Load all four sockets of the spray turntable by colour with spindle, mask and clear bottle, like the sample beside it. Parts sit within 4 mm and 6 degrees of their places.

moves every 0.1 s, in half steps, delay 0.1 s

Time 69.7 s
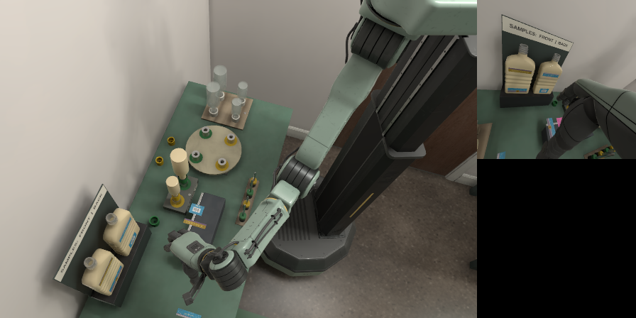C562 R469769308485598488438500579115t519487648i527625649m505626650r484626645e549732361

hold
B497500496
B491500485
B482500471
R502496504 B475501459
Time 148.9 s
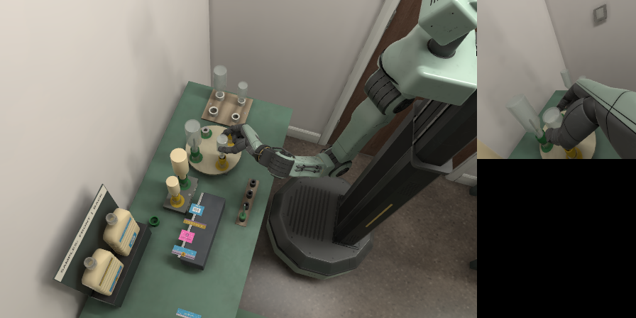C562 R496787420419557511513499599021t520528649i520582650m508554576r486552567e604808414

R502518499
R502516499
R500514500
R500512500
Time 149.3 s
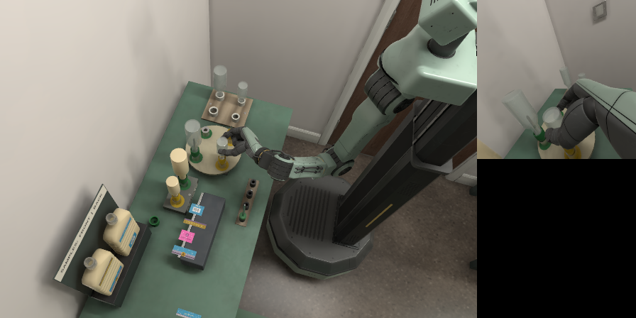C562 R497791420419558511512499599021t520528649i520582650m508554575r486552567e606809416

hold
hold
hold
R498504501t501514497i502486496
Rt500505499i500495499
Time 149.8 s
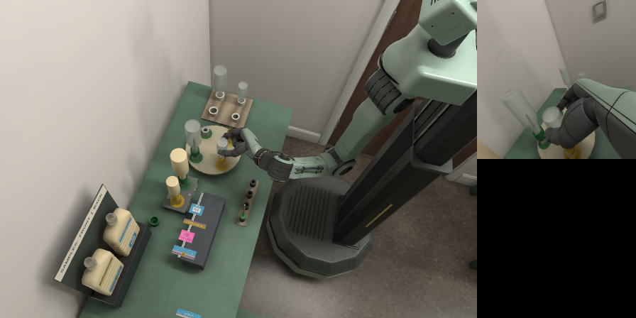C562 R497792420419557511512499599021t521528649i520582650m508554575r486552567e607809416

R500502500t500499500i500501500
R500502500
Rt500499500i500501500
hold
Rt500497500i500503500
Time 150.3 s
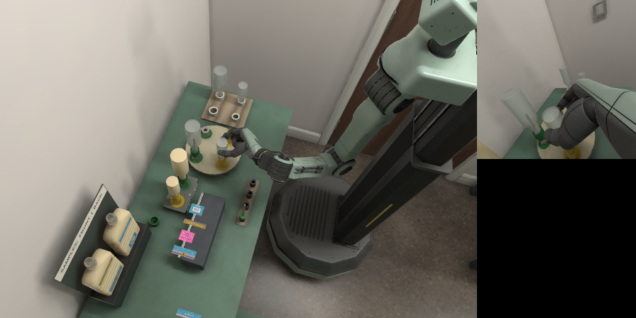C562 R496793420419558511512499599024t521525649i520584650m508554575r486552567e607809416

Rt499494500i499507500m500499504r500499503
Rm500499507r500499506
Rt499498500i500503500m500500507r500499506
R503498501t499501500m500500507r500499507
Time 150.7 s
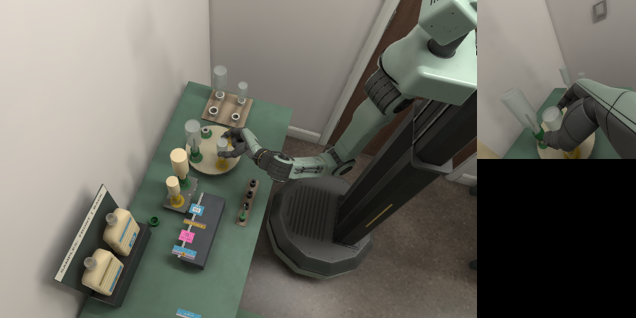C562 R496793420419558511512499599032t521520649i519591650m508553581r486551572e607809416

R516492498t499502500i500499500m500500507r500499506
R530484495r500498505
R538482494m500500504
R537488491500498500500
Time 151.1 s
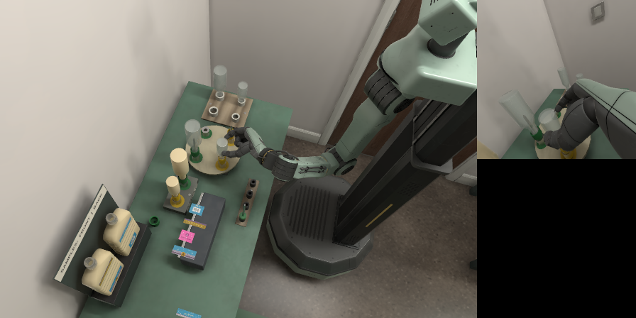C562 R501790420419558511512499599030t520522649i520590650m508553588r486549579e608809417

R531504476500496500500
R527524458501492497500
R529540440501486497500
R534550430499482496500
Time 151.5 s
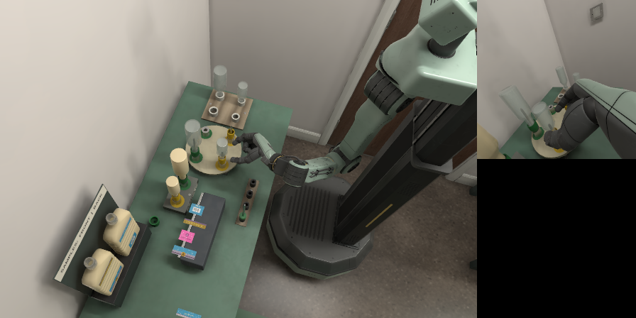C562 R508793412419558507508498600030t520522649i520590650m508553590r486548579e613809419

R536554425498478494500
R535556421500476494500
R535556421500474494500
R533556422500474494500
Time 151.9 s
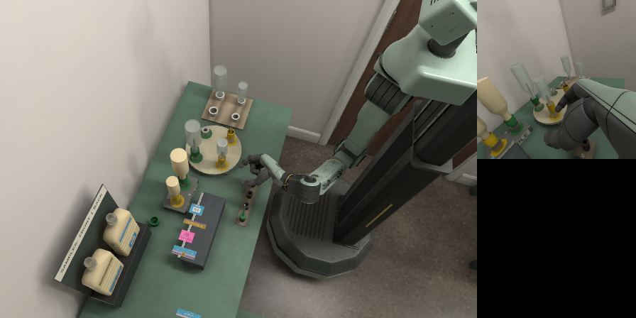C562 R516805395421561494491498600030t520522649i520590650m508553590r486548579e620809425

R531558422500476494500
R530556425498478494500
R525550435498482494500
R518542446499486496500
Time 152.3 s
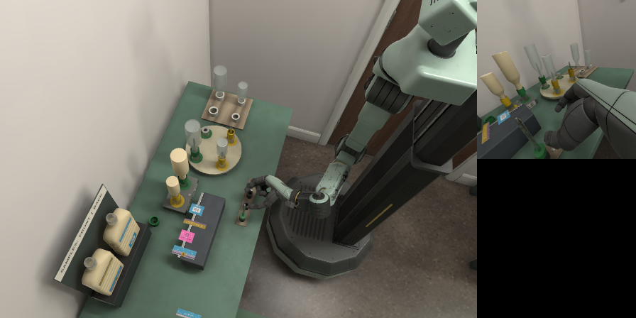C562 R524817378425563481475499597030t520522649i520590650m508553590r486548579e621809429

R513530459499490496500
R507520472
R501510487
hold
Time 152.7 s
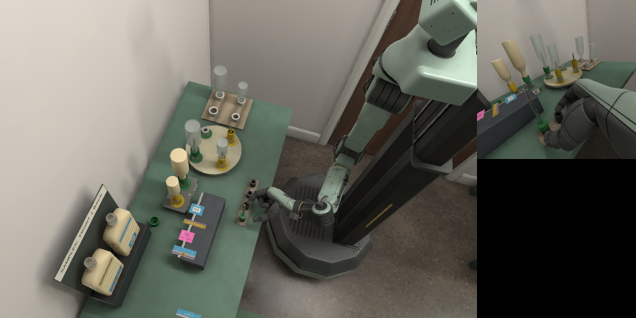C562 R526823369427565477470500595030t520522649i520590650m508553590r486548579e620809428

R500500500500498500500
hold
R498500501t500502500i500497500
R486506497t500505500i500494500
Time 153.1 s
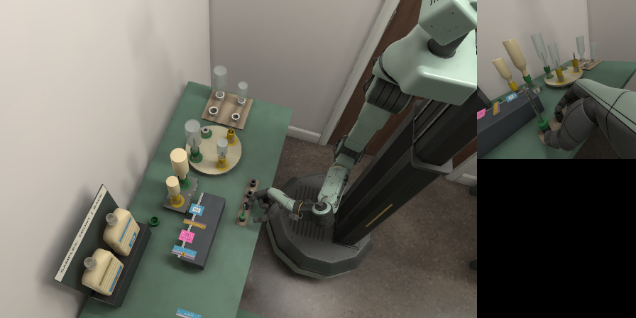C562 R526823369427565476469500595030t520522649i520590650m508553590r486548579e620809428

R474512493i500494500
R471514490t499504500i500494500
R471516490t500504500i501494500
R476514492t500504500i501494500
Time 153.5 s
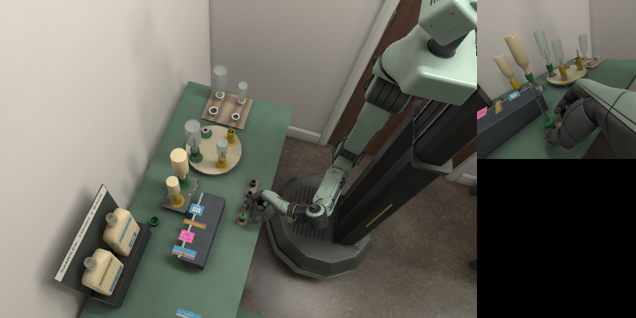C562 R520826368427565477469500595022t519527649i520583650m508553590r486548579e618809425

R483510495t500504500i501494500
R493504498t500504500i501494500
Rt500505500i501494500
R500500500500498500500t500505500i500494500
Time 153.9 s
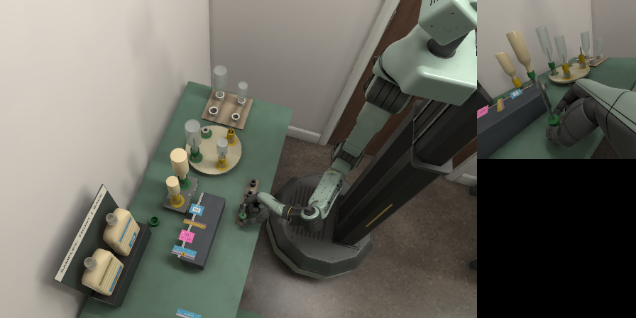C562 R517828367427565477469500595013t520532649i521576650m508553590r486548579e617809423

Rt500501500i500498500
Rt500505499i500493498m500500499r500500499
Rt501511497i502488496m500499496r500500497
Rt501516495i503484494r500500496
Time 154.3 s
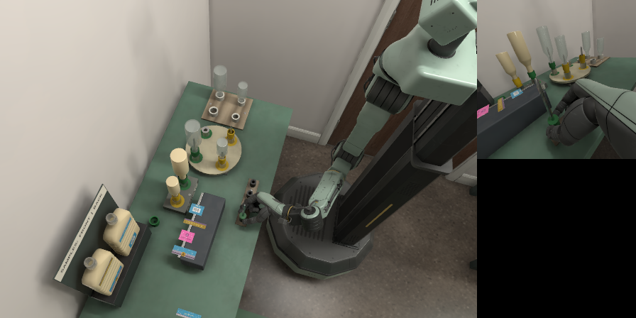C562 R517828367428565476468500595011t520533649i521574651m508553589r486548579e617809423

Rm500500496
Rt501516496i502484495m500500496r500500497
Rm500500496r500500497
R500496500m500500496r500500497
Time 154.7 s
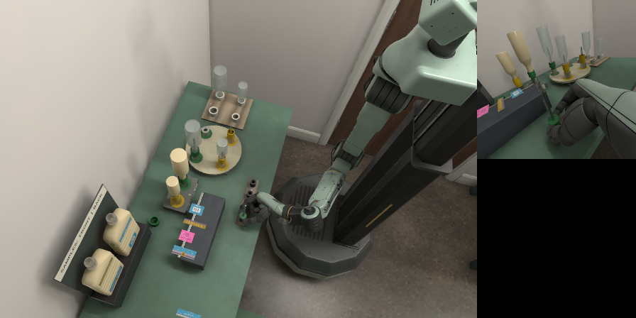C562 R517828366428565476468500595009t519534648i521573650m508552584r486548574e617809423

R500482500i503483495m500500496r500501497
R500466500m500500496r500501497
R502460506
R503464514m500501497r500501497
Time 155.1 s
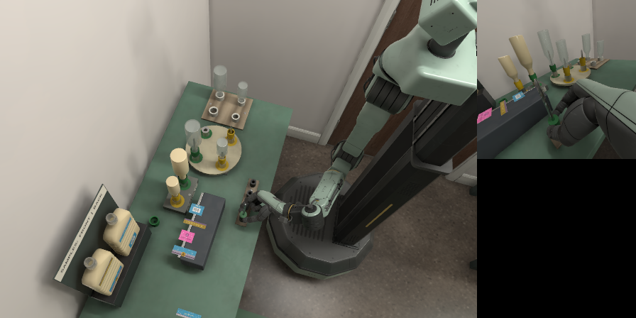C562 R517823367428565476468500595009t519534649i522573651m508552579r486549571e617809422

R504472535
R507476559500504500500
R508476580500514500500t503517496m500501499r500502499
R508474591501522502500
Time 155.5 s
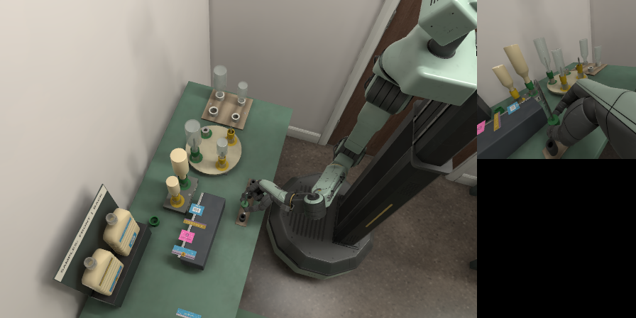C562 R519817377427565478470500596010t519534649i522573651m508553577r486550568e620809426

R503472595501528502500
R499470596500532500500
R492468595500532500500
R487468592503530501500
